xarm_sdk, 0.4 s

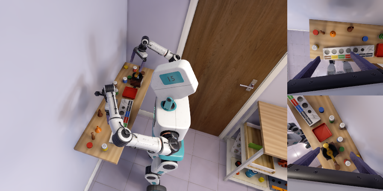R 326 -557 215, 23 11 -97, 64 -77 7, 128. L 441 10 235, 0 0 -100, 0 -100 0, 128. Base. Camera 258 752 1335, -2 -65 -76, -99 -7 9
right.set_servo_cartesian([326.3, -556.8, 215.3, 176.0, -14.3, 40.9])
right.set_gripper_position(850)
left.set_servo_cartesian([440.8, 9.8, 235.0, 179.9, 0.0, 0.1])
left.set_gripper_position(850)
base.move(0.0, 0.0, 0.0)

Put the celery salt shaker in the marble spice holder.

right.set_servo_cartesian([351.8, -553.4, 200.0, 180.4, -14.2, 19.9])
left.set_servo_cartesian([440.9, 10.1, 234.8, 179.9, 0.0, 0.1])
